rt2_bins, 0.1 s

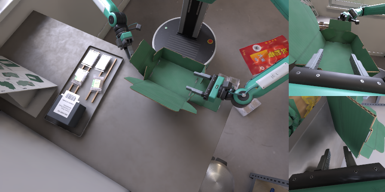R 606 -148 836, 67 64 -37, 6 46 89, 35. L 616 168 859, -9 -97 -21, -99 10 -5, 72. Base. Camera 967 138 1588, -26 -19 -95, -41 91 -7

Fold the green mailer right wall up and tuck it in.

0 128 128 128 128 128 128 174 127 127 127 127 127 128 120 128 128 128
